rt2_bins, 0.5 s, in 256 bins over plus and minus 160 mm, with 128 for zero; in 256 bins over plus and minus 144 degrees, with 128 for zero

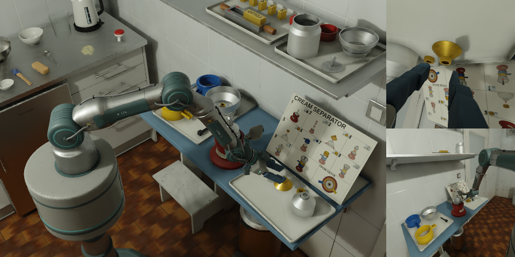R 782 -282 80, 74 -29 -60, 44 89 12, 45. Base. Camera -69 -1250 1449, 32 67 -67, 89 -46 -4

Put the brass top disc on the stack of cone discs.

0 143 119 106 128 128 128 128 128 128 128
